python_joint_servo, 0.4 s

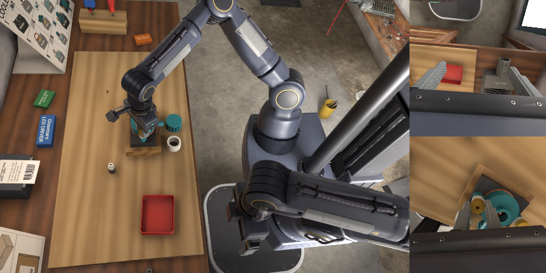R joints 18 47 43 89 -53 72 -171, 514 -151 132, 0 0 -100, 56 -83 0, 23. L joints -27 -9 -8 115 -20 81 23, 296 217 299, 0 0 -100, 0 100 0, 110. Torso joints 514. Base. Camera 490 411 1013, -17 -51 -84, -99 12 12
right.servo_j([0.310, 0.822, 0.758, 1.549, -0.929, 1.255, -2.982])
right.gripper.move(0.023)
left.servo_j([-0.470, -0.162, -0.143, 2.010, -0.358, 1.421, 0.407])
left.gripper.move(0.110)
torso.move(0.514)
base.move(0.000, 0.000, 0.000)

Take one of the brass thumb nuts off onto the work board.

right.servo_j([0.283, 0.791, 0.753, 1.529, -0.887, 1.286, -2.890])
right.gripper.move(0.000)
